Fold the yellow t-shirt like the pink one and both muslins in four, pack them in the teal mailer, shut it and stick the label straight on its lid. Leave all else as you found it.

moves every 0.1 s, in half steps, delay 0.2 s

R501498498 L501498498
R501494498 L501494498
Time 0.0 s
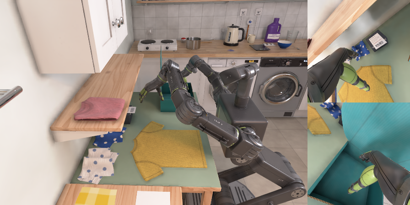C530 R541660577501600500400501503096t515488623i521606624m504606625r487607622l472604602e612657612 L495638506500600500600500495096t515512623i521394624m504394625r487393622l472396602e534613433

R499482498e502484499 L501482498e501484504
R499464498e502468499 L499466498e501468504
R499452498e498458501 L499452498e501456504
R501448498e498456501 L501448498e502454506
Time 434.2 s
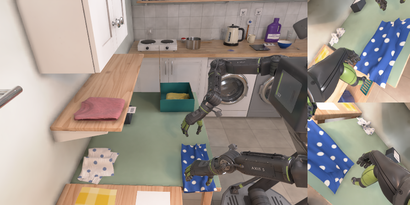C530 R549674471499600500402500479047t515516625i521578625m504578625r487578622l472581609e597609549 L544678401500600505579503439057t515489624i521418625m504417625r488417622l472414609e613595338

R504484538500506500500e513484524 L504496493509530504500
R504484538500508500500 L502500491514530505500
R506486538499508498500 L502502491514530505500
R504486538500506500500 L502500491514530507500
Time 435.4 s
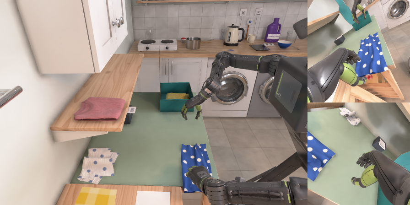C530 R551665495500600500400500495047t515516625i521578625m504578625r487578622l472581609e608603566 L544677396501595532523531408057t515489624i521418625m504417625r488417622l472414609e614613340

R507492542500506500500 L502512499523520508500e484554540
R505494542500508500500 L504516501523520508500e477550546
R504496536500506500500 L502512501521516507500e475538546
R504498522500504500500 L502506501512510505500
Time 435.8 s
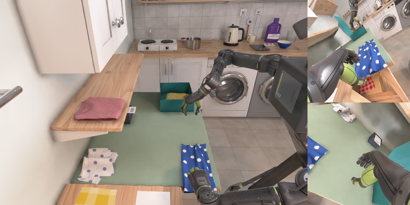C530 R552663504500600500400500501047t515516625i521578625m504578625r487578622l472581609e613601572 L544679395501589546505546411057t515489624i521418625m504417625r488417622l472414609e610623346

hold
L502498501500500500500
hold
hold
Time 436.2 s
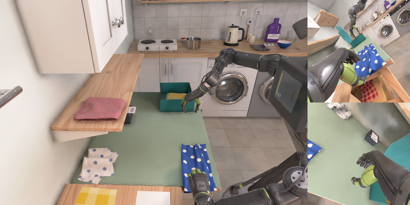C530 R552663509500600500400500504047t515516625i521578625m504578625r487578622l472581609e616601574 L544681396502584555496555416057t515489624i521418625m504417625r488417622l472414609e607628352

L501506504
L500512508502500499500
L501516510
L503516510502500499500e496520522
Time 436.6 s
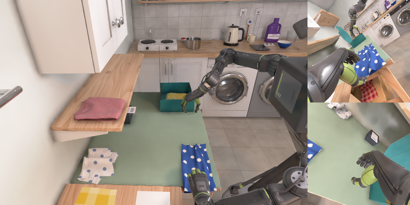C530 R552663509500600500400500504047t515516625i521578625m504578625r487578622l472581609e616601574 L544682396502584555497555416057t515489624i521418625m504417625r488417622l472414609e607628352

L503518510502500501500e496522522
L503518510504500501500e492520525
L502516508e490516525
L503518505502500499500
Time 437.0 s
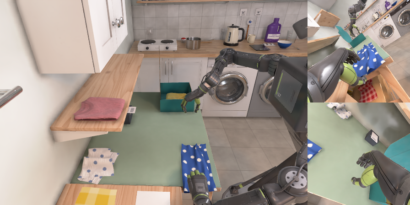C530 R552663509500600500400500504047t515516625i521578625m504578625r487578622l472581609e616601574 L543686398502583556497556418057t515489624i521418625m504417625r488417622l472414609e606632356

L503518503
L502516506
L503512512500500500500
L504508515
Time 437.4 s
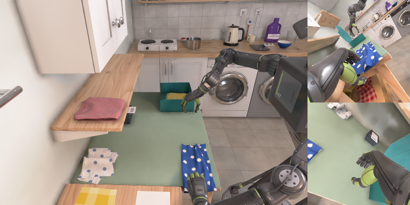C530 R552663509500600500400500504047t515516625i521578625m504578625r487578622l472581609e616601574 L543690399502581558497558419057t515489624i521418625m504417625r488417622l472414609e604635361

L503502512
hold
hold
hold
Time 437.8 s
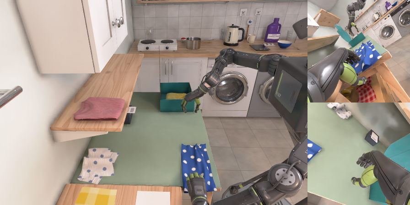C530 R552663509500600500400500504047t515516625i521578625m504578625r487578622l472581609e616601574 L543693402503581558497558419057t515489624i521418625m504417625r488417622l472414609e603636363

hold
hold
L504496499
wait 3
L503498505
L503498512
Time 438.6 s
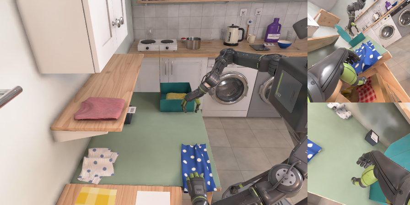C530 R552663509500600500400500504047t515516625i521578625m504578625r487578622l472581609e616601574 L543692401503581558497558419057t515489624i521418625m504417625r488417622l472414609e604636363

L504496514
L504496514
hold
hold
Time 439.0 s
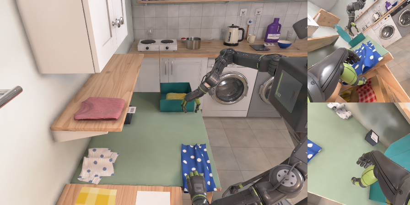C530 R552663509500600500400500504047t515516625i521578625m504578625r487578622l472581609e616601574 L544692404503581558497558419057t515489624i521418625m504417625r488417622l472414609e604636363

hold
L502496499t500495500i500505500m500505500r500505500l500506500
L503494497
L503492497t500495500i500505500m500505500r500505500l500505500
L503492497t500496500i500505500m500505500r500505500l500505500
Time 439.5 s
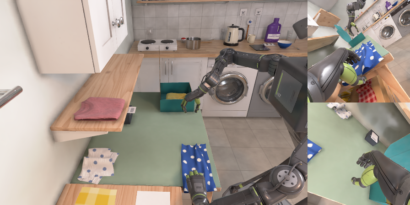C530 R552663509500600500400500504047t515516625i521578625m504578625r487578622l472581609e616601574 L544692404503581558497558419052t515487624i521420625m504420625r488419622l473418609e605636362

L502492499t500496500i500505500m500505500r500505500l500506500
L502492499t500496500i500505500m500505500r500505500l500505500
L501492498t500496500i500504500m500505500r500505500l500505500
L503492497t500496500i500504500m500505500r500505500l500505500
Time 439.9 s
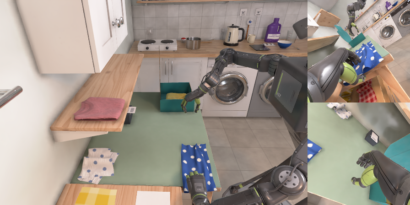C530 R552663509500600500400500504047t515516625i521578625m504578625r487578622l472581609e616601574 L544691403503581558497558419040t515482624i521427625m504426625r488426622l473425609e605636361

L503494497t500496500i500504500m500505500r500505500l500505500
L503496497t500496500i500504500m500505500r500505500l500505500
L501496496t500495500i500504500m500505500r500505500l500505500
L501496496t500495500i500504500m500505500r500505500l500505500
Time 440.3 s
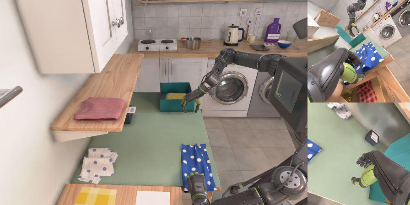C530 R552663509500600500400500504047t515516625i521578625m504578625r487578622l472581609e616601574 L544690403503581558497558419030t515477624i521432625m504432625r488432622l473431609e605636361

L503496497t500495500i500504500m500505500r500505500l500505500
L503496497t500495500i500504500m500505500r500505500l500505500
L503496497t500495500i500505500m500505500r500505500l500505500
L503496497t500495500i500505500m500505500r500505500l500505500
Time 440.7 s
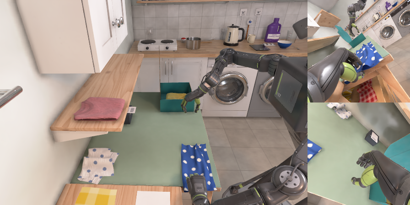C530 R552663509500600500400500504047t515516625i521578625m504578625r487578622l472581609e616601574 L544690402503581558497558419018t515471625i521437625m504439625r488438622l473438609e605635361

L503496495t500495500i500505500m500505500r500505500l500505500
L503496495t500495500i500505500m500505500r500505500l500505500
L501494498t500495500i500505500m500506500r500505500l500505500
L501496498t500495500i500505500m500506500r500505500l500505500
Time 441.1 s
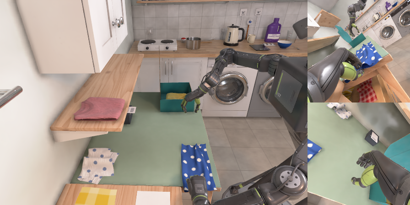C530 R552663509500600500400500504047t515516625i521578625m504578625r487578622l472581609e616601574 L544690401503581558497558419006t515465625i521443625m504445626r488445622l473444609e605635360

Lt500494500i500506500m500506500r500505500l500505500
Lt500492499i500506499m500505499r500504500
Lt500493499i500505499m500503499
Lt501479493i499511496m501508496
